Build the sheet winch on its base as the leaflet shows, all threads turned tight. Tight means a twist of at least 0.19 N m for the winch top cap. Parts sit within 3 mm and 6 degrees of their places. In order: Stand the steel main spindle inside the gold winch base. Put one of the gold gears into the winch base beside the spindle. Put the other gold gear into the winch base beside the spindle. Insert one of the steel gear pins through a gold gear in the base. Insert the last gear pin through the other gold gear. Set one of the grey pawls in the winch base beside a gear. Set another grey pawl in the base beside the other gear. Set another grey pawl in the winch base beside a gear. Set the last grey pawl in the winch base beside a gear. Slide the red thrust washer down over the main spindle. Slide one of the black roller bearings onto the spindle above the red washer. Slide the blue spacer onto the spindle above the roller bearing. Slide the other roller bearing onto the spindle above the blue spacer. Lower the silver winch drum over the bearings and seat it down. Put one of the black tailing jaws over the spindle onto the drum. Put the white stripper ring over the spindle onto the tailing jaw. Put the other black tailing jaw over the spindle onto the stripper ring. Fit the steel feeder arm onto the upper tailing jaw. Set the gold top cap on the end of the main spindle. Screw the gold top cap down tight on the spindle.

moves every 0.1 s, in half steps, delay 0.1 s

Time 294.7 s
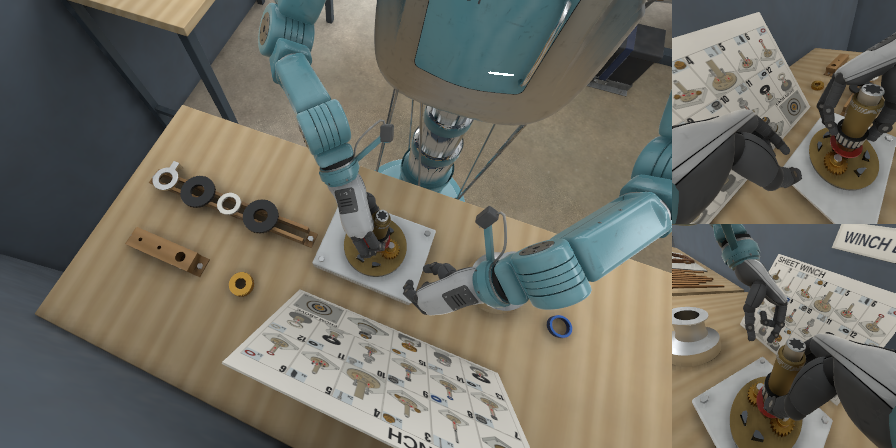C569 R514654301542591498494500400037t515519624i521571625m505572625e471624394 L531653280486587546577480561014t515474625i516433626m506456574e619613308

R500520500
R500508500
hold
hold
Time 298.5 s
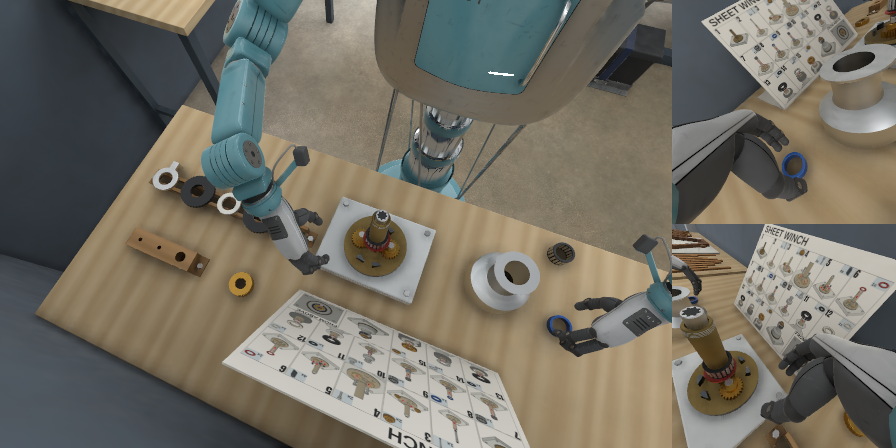C569 R486654298544587522510520402055t515512625i522582626m505582626e460612383 L605673262485598514568500573056t515488624i521418626m504417626e670603327

hold
hold
L494512492
L490524486
L491530489
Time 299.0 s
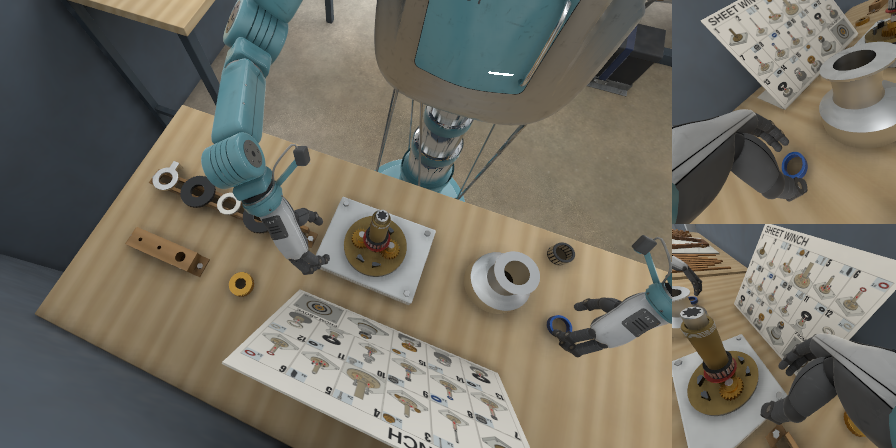C569 R486653298544587522510520402055t515512625i522582626m505582626e460612383 L605674262485598514568500573056t515488624i521418626m504417626e669604326

L496528494
L500518500
hold
L500502500
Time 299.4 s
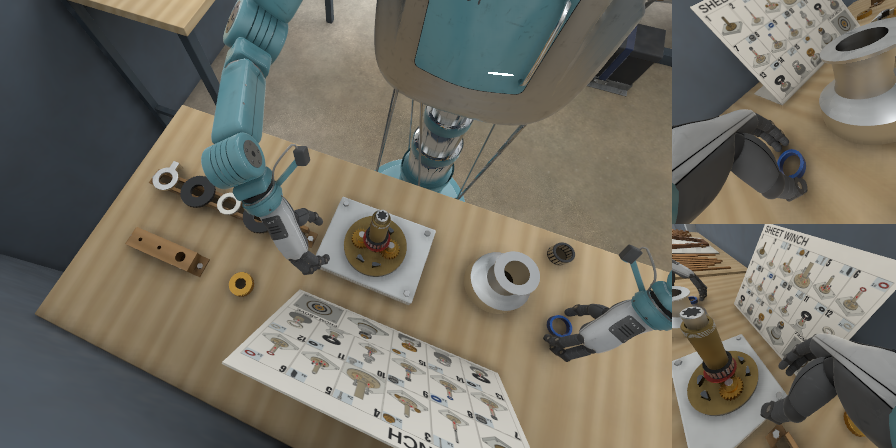C569 R486654298544587522510520402055t515512625i522582626m505582626e460612383 L603680260485598514568500573056t515488624i521418626m504418626e665607326

hold
Lt500497500i500502500m500503500
Lt500495500i500505500m500505500
Lm500505500
Lt500496500i500505500m500505500
Lt500496500i500506500m500505500
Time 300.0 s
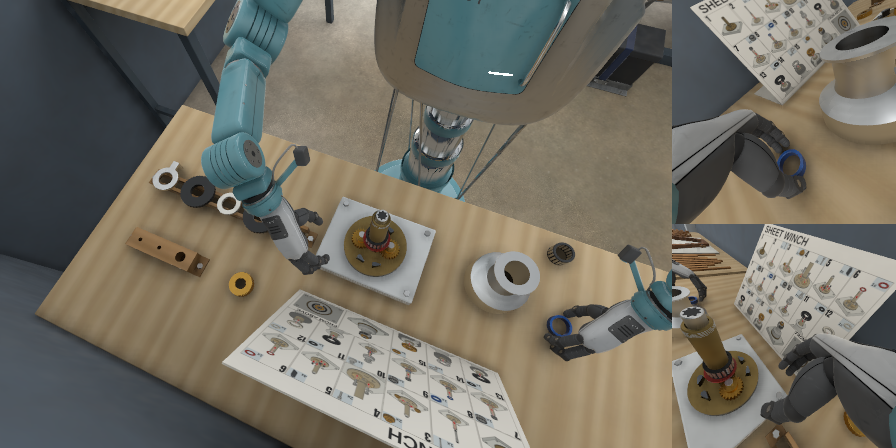C569 R486654298544587522510520402055t515512625i522582626m505582626e460612383 L603680260485598514568500573048t515485624i521422626m504421625e665608326

Lt500496500i500506500m500505500
Lt500496500i500506500m500505500
Lt499500500i500501500m500505500
Lt500501500m500505500
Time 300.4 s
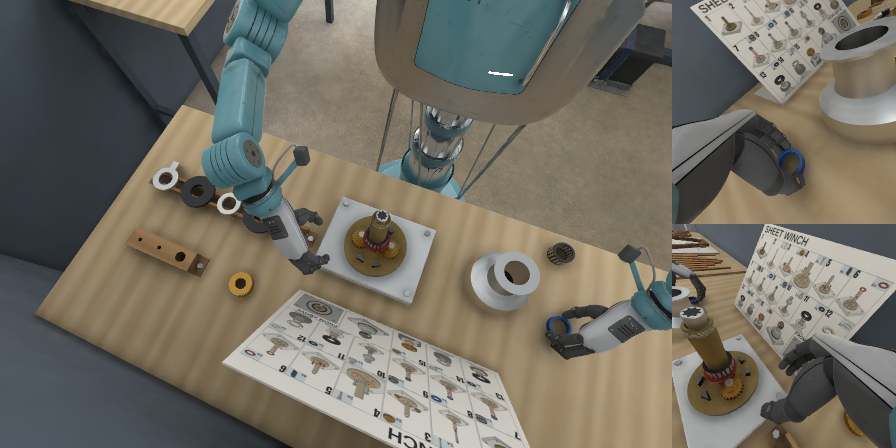C569 R486653298544587522510520402055t515512625i522582626m505582626e460612383 L603680260485598514568500573039t515481625i521427626m504427625e665608326

Lt500497499i500504499m500501499
Lt501491498i500507498m500501499
Lt501485498i500509498m500502499
L500496500t501485498i500509498m500503499
L497480501t501486498m500504499
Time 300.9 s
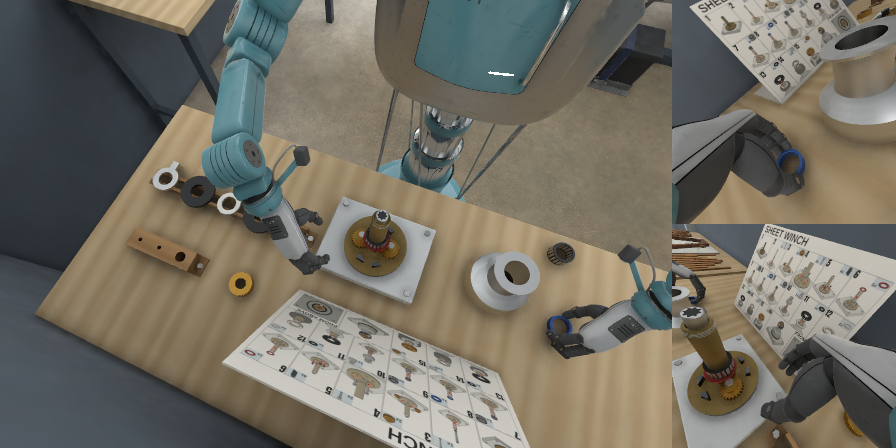C569 R486653298544587522510520402055t515512625i522582626m505582626e460612383 L603680260485598514568500573037t515481624i521429625m504428625e665608326

L492460504
L475438511
L456418519
L439402526
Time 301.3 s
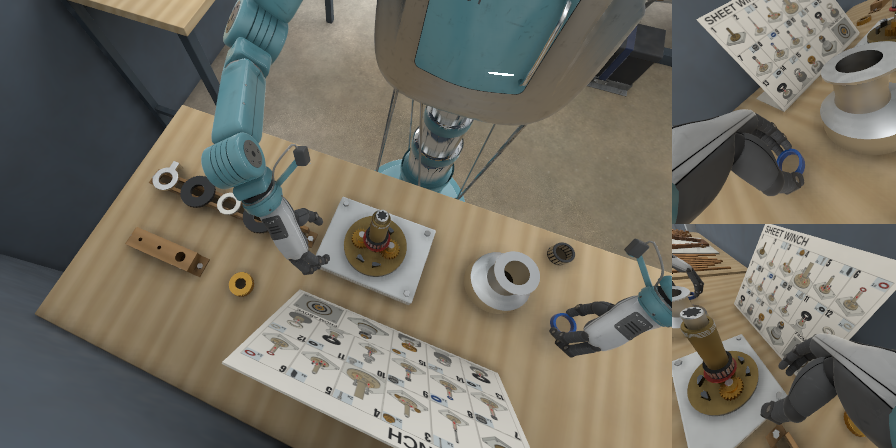C569 R486653298544587522510520402055t515512625i522582626m505582626e460612383 L601672261485598514568500573036t515480624i522429625m504428625e668604326

L431392532
L428388533
L426390533
L421392535
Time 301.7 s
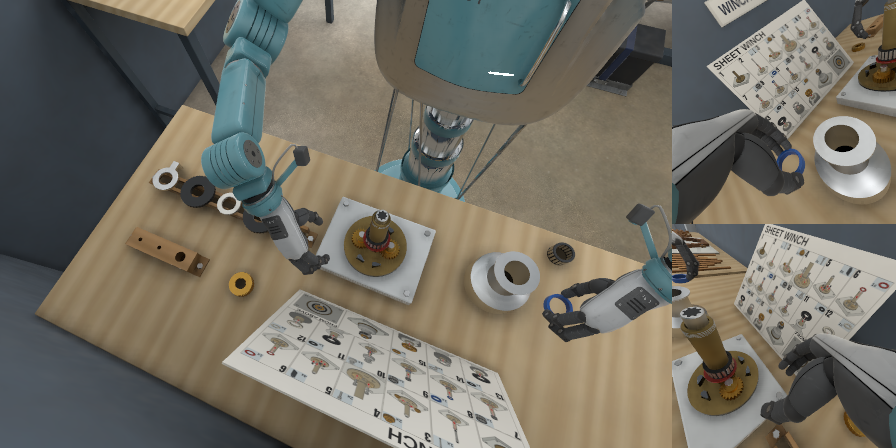C569 R486653298544587522510520402055t515512625i522582626m505582626e460612383 L588650268485598514568500573036t515480624i522429625m504428625e669601323

L418398539
L409412542
L397430546
L387454551
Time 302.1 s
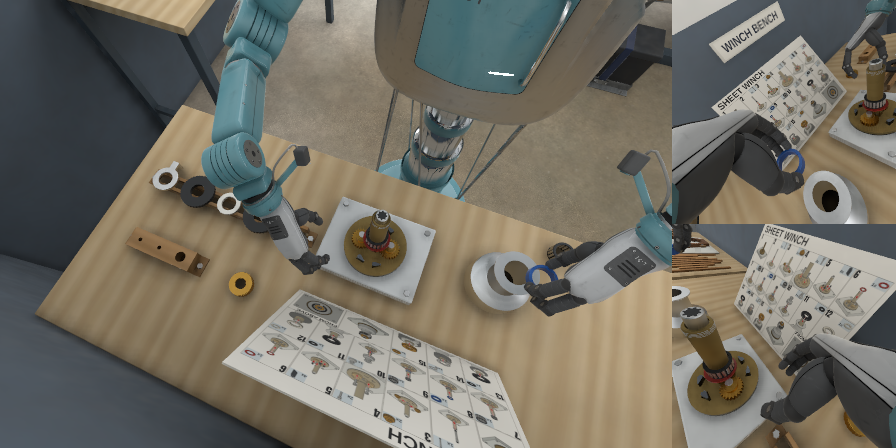C569 R486653298544587522510520402055t515512625i522582626m505582626e460612383 L570629276485598514568500573036t515480624i522429625m504428625e659603314

L379476555
L376496558
L376508558
L379514555
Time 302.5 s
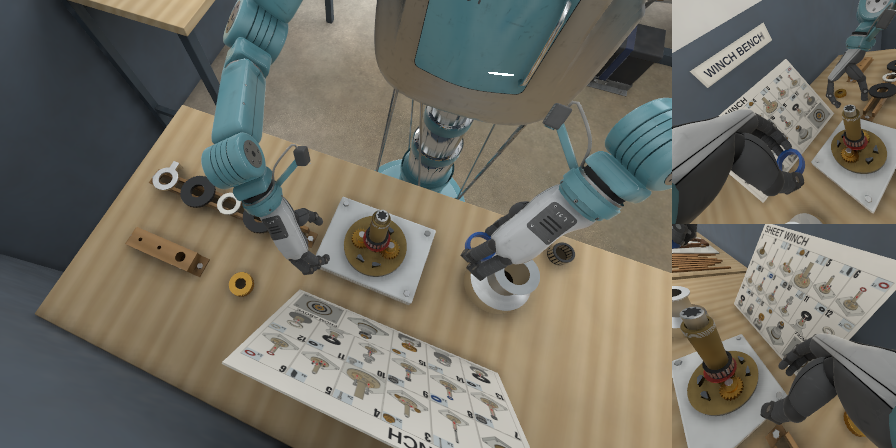C569 R486654298544587522510520402055t515512625i522582626m505582626e460612383 L545623287485598514568500573036t515480624i522429625m504428625e634609306

L384514553
L401510546
L422508538
L448514523
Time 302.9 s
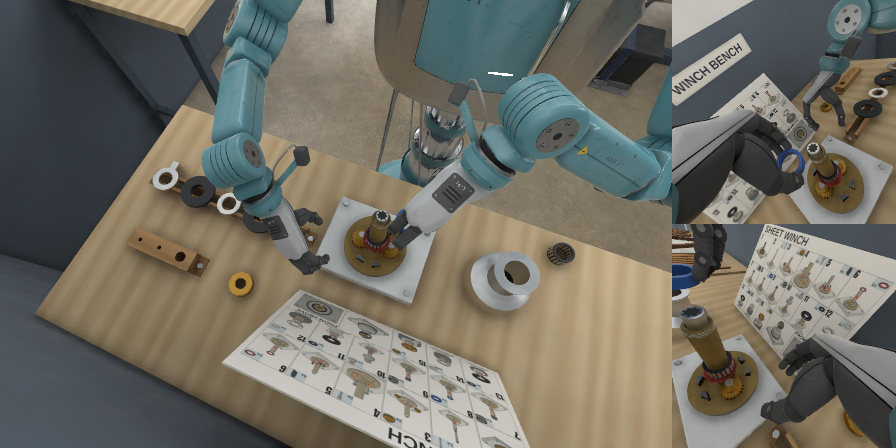C569 R486654298544587522510520402055t515512625i522582626m505582626e460612383 L521626298485598514568500573036t515480624i522429625m504428625e610612308

L470520513
L487520506e499502504
L497518501t502487497
hold
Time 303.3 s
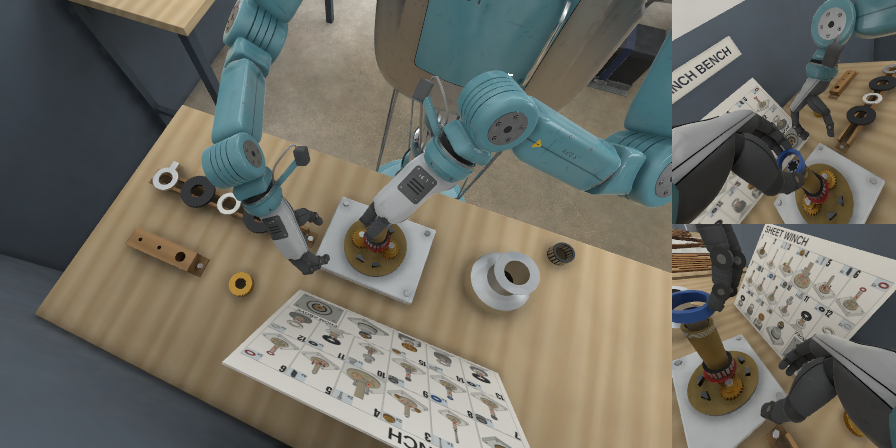C569 R486653298544587522510520402055t515512625i522582626m505582626e460612383 L513629301485598514568500573036t515480624i522429625m504428625e604613310

hold
L500500500
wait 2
L500502500
L502508501
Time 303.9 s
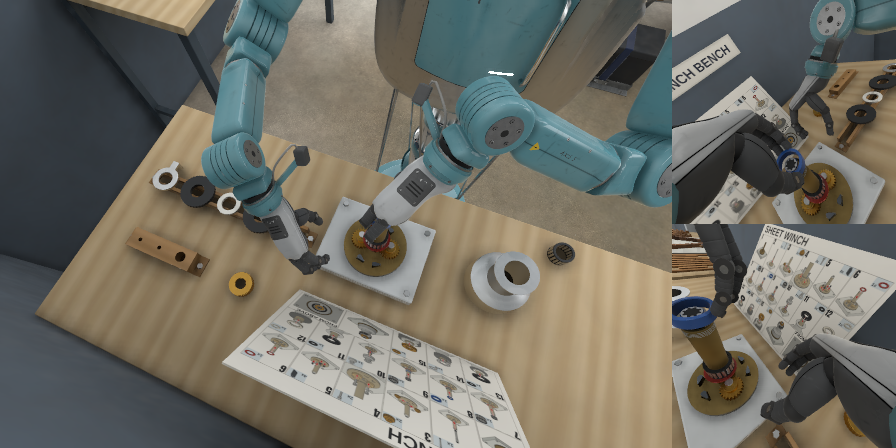C569 R486654298544587522510520402055t515512625i522582626m505582626e460612383 L513630301485598514568500573036t516480624i522429625m504428625e605613310

L501512503
L499512502
L500510500
L500512500
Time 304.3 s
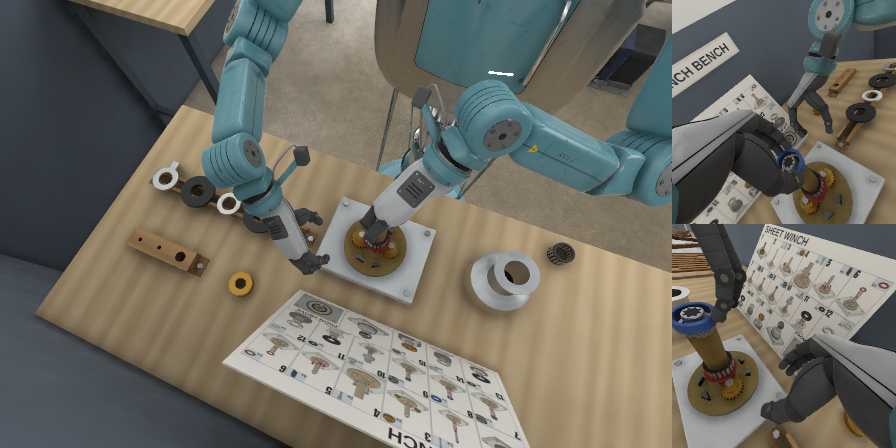C569 R486653298544587522510520402055t515512625i522582626m505582626e460612383 L513632302485598514568500573036t516480624i522429625m504428625e606614310

L500510500
hold
hold
hold
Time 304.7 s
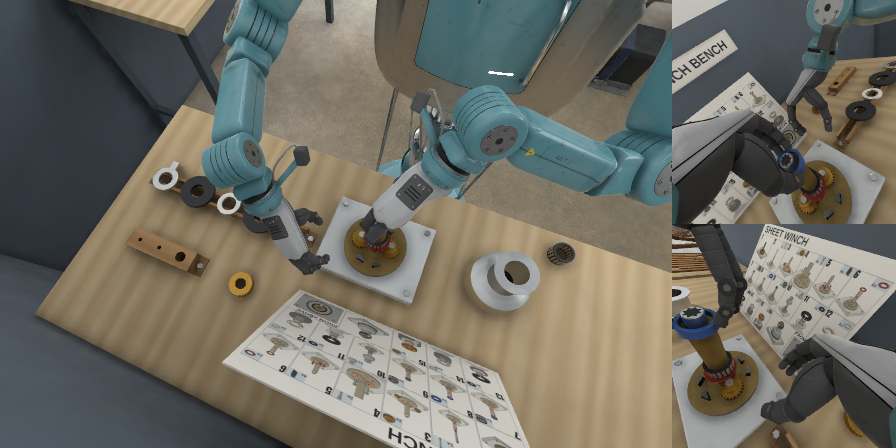C569 R486653298544587522510520402055t515512625i522582626m505582626e460612383 L513634301485598514568500573036t516480624i522429625m504428625e606614311

L500514500
L500532500
L502552501
L500562500
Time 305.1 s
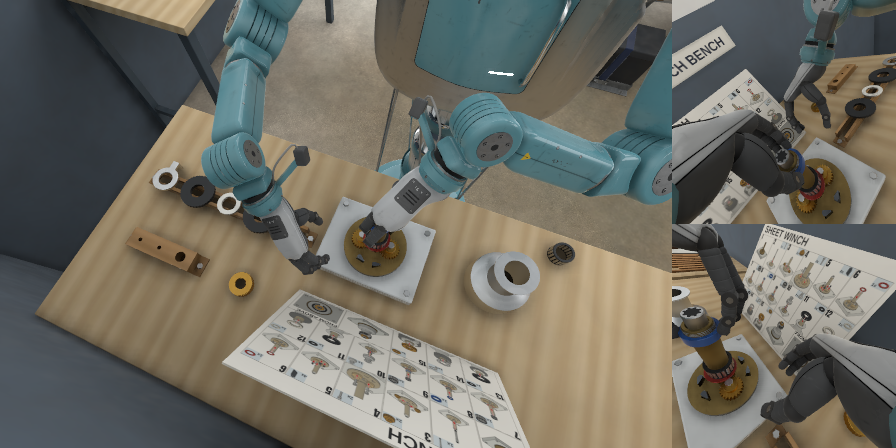C569 R486653298544587522510520402055t515512625i522582626m505582626e460612383 L513637302485598514568500573036t516480624i522429625m504428625e607615312

L500560500
L500552500
L500536500
L500522500
